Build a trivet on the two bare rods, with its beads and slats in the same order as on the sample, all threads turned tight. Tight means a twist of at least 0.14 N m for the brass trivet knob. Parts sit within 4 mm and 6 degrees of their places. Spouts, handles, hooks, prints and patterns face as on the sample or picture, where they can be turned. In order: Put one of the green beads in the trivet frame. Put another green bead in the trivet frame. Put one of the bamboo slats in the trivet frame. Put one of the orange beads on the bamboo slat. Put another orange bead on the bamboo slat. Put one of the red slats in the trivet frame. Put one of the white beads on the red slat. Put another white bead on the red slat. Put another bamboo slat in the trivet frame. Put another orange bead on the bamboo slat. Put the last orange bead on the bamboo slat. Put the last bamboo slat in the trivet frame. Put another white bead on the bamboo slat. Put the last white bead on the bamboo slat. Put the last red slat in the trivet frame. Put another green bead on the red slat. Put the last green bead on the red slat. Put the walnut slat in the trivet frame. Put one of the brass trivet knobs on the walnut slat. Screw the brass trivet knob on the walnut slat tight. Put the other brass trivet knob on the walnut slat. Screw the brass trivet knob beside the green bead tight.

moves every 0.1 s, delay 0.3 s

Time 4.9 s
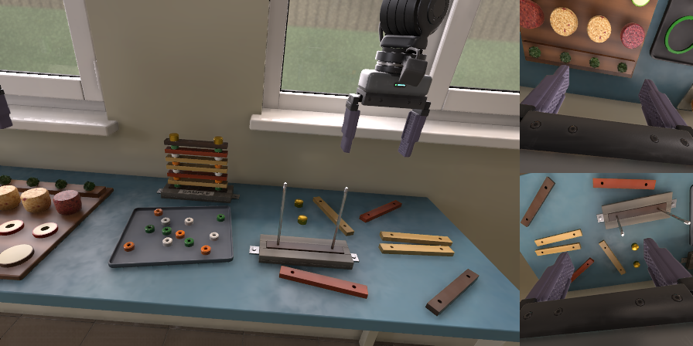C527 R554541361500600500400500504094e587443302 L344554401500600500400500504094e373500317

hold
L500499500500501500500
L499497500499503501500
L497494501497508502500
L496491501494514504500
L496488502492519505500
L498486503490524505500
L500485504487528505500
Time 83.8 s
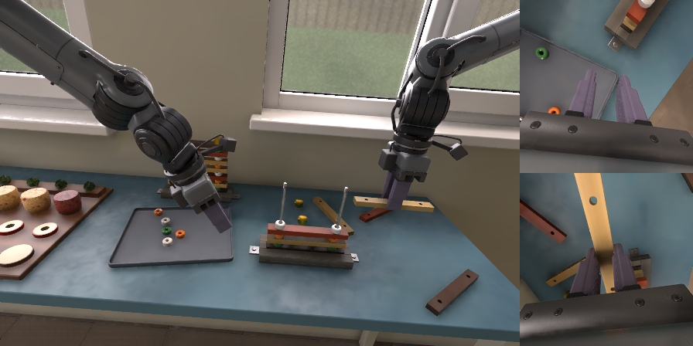C527 R576576375500600499495499400021e639468369 L484585361541590517538500408030e395476337

R453475488499499500500e449483522 L478517525
R451481487e443483519 L492520531
R451491487499500500500e443487514 L500520524
R454500487e448497507 L500517512
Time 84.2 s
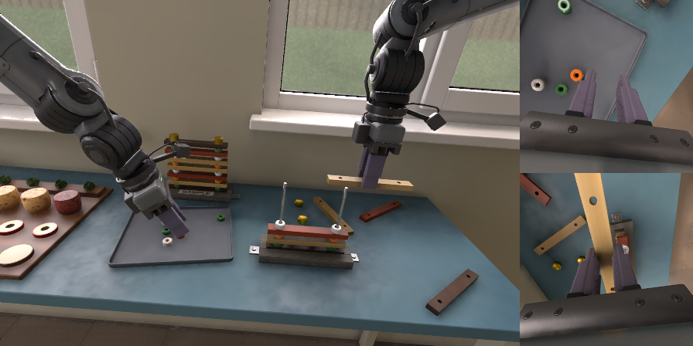C527 R556561370500600498495498400021e623462379 L463591363541590517539500408030e391470331

R467508490 L499509503
R481512494 L500503500
R493510498
R498506500
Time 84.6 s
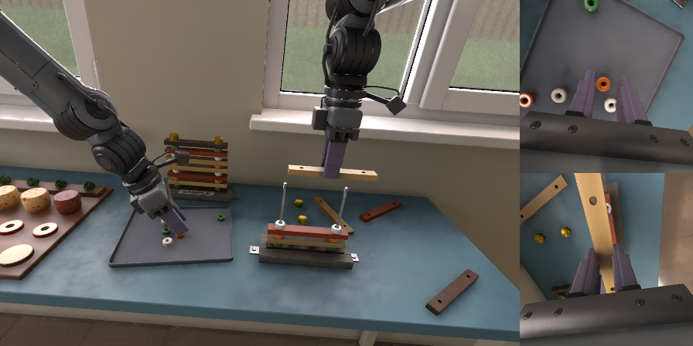C527 R535556366500600496496496400021e599458386 L462599373541590517538500408030e395476337

R500505500
R501504500
R500502500
hold
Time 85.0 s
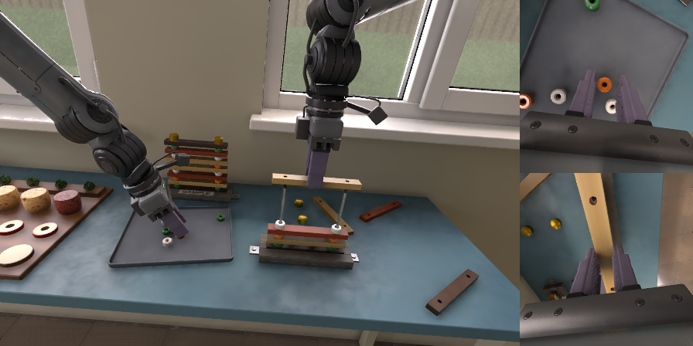C527 R530561364500600496496496400021e594461386 L462600373541590517539500408030e395476337

hold
R500502501500500497500
R500504501500500495500
R499505500500500496500
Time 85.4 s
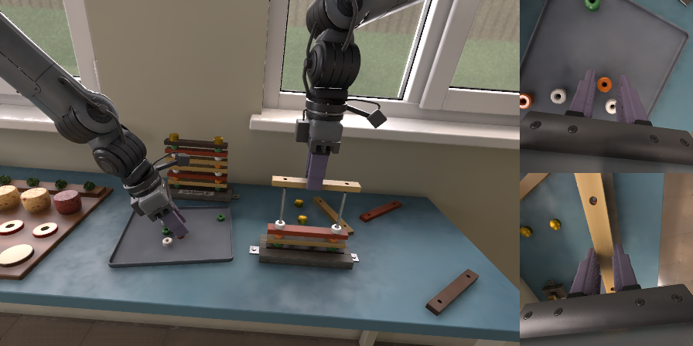C527 R530562364500600496496496400021e594462386 L462600373541590517539500408030e395476337

R499506500
R500508500
R500510500500499500500
R500515499501500502500
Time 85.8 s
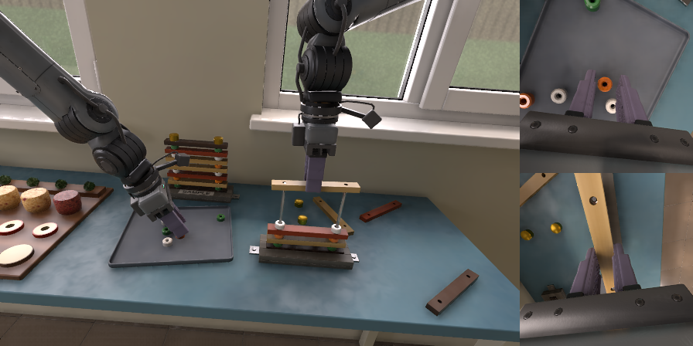C527 R530563364505600496496496400021e590462386 L462600373541590517539500408030e395476337

R500520499503500503500
R500528499503500504500
R500532500502500503500 L500501500
R500528501 L500505500
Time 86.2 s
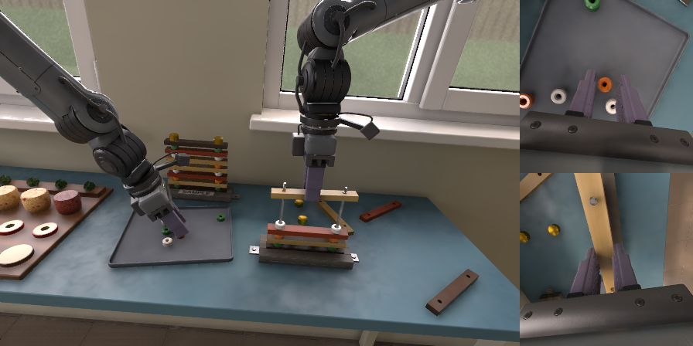C527 R530569364503600497496497400021e590465385 L462600373541590517539500408030e395476337

R500521500e497510496 L500508500
R500514500e497505498 L500508500
R500508500 L501507501
hold
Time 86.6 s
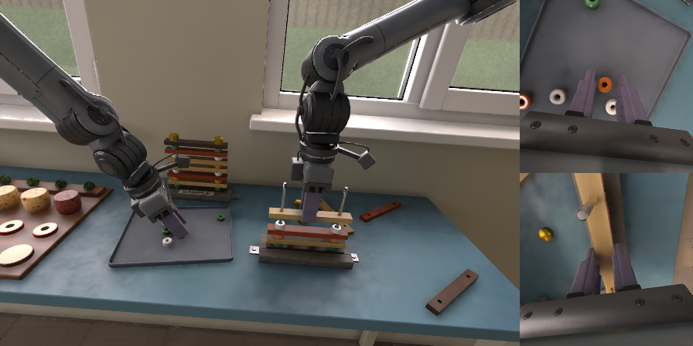C527 R530581364500600500496500400021e591474382 L462601373541590517539500408030e395477338

hold
R500500500
R500500500500500500515 L500500500500500500470
hold
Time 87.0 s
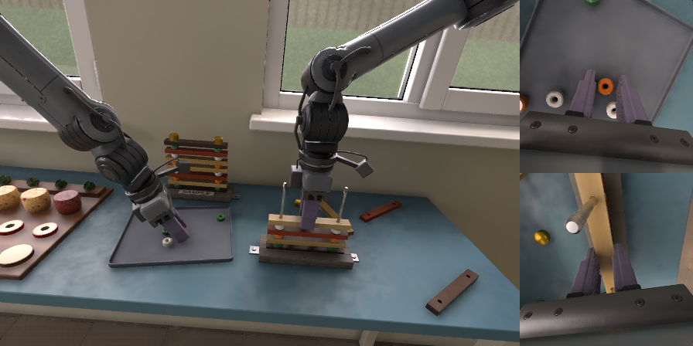C527 R530585364500600500496500400021e590475382 L462603373541590517539500408030e397479338

hold
hold
hold
hold
hold
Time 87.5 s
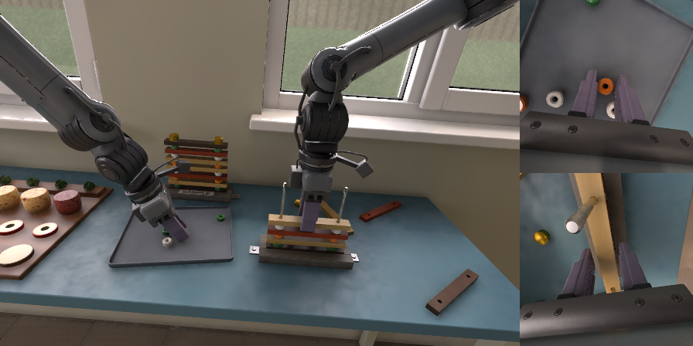C527 R530585364500600500496500400036e590475382 L462603373541590517539500408020e397479338

hold
R500487500 L503487499
R500472500 L509473499
R500459501 L519464500
R501452500e505470509 L531460499e495486502
R505455500e507470508 L538459497499500499500e498489506
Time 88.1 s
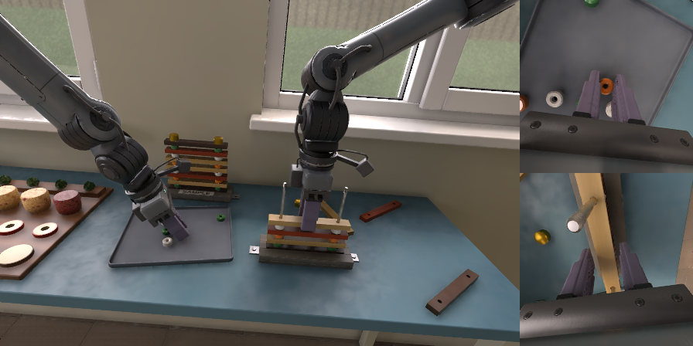C527 R530582364500600500496500400036e590474382 L463601373541590517538500408020e396477338

R511464500e512477505 L539461497
R526475500e527481503 L540461497500500499500
R543484500 L541461497500500498500
R553491500 L542463497
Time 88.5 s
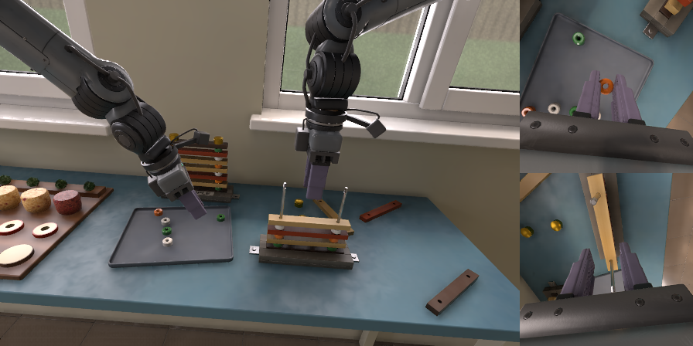C527 R531563364500600500496500400036e593463386 L475584372541590517539500408020e393471338

R554496499 L543465497500500499500
R554498500 L545469497500500499500
R554498500e558490480 L548475497
R555498500e557488474 L553482497500500499500e536515544
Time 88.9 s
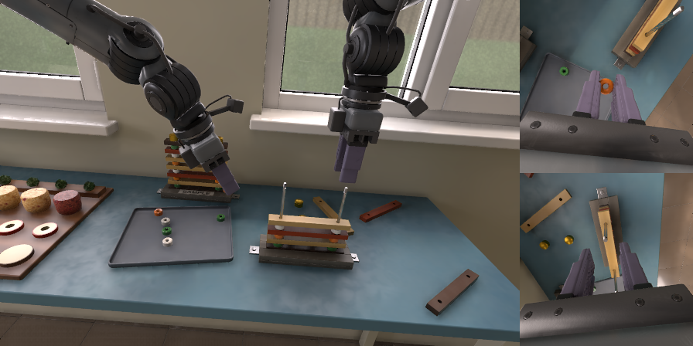C527 R547555363500600500496500400036e610456385 L492567370543589517539499408020e396471343

R554498500e557488469 L555489496
R551498499e554490464 L555495496500500499500
R547499500 L555499496
R536499500e538499465 L553503496500500499500
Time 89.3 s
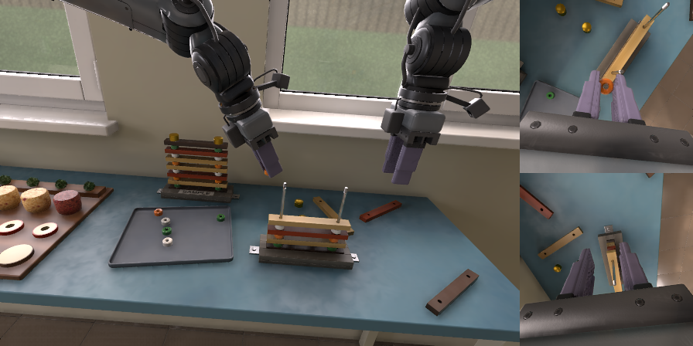C527 R571554363500600500496500400036e636452375 L513556368544588517539499408020e408476358

R524499500e527505472 L549505497
R511500500 L534508498
L519510498
L507509499
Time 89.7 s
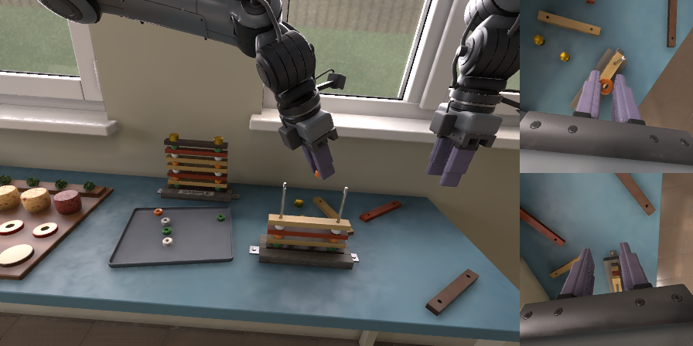C527 R591553362500600500496500400036e656449358 L537555365545588517539498408020e431485373

L502506500500500499500
L500504500
R500500500 L499503500
L499503500
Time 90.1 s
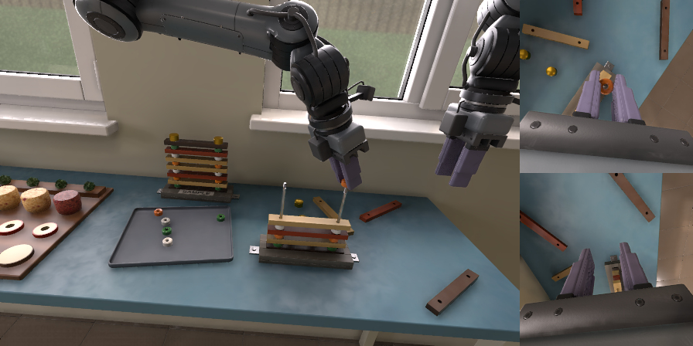C527 R594553362500600500496500400036e659450354 L548559364545588517539498408020e443489375

L499503500
hold
hold
hold
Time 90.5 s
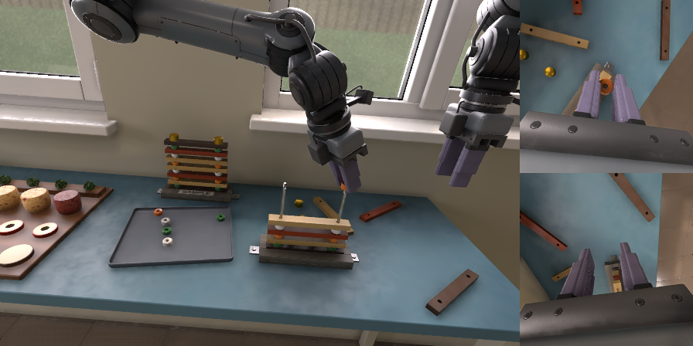C527 R594553362500600500496500400036e659450354 L548560364546587517539498408020e442490374

L500504500
L500509500
L500515500500500502500
L500520500500500504500
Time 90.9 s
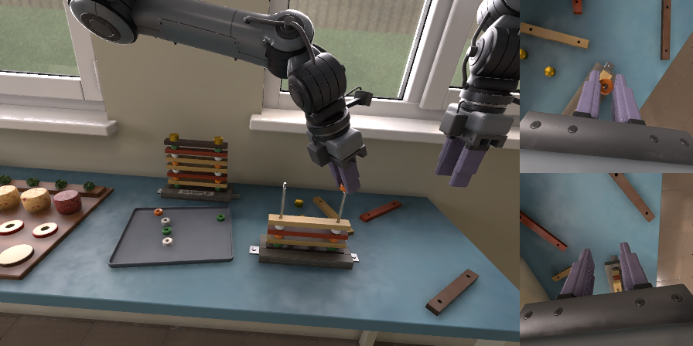C527 R594553362500600500496500400036e659450354 L548561364546587517539498408020e441490374

L501527500500500505500
L500531500500500504500
L500527500
L500519500
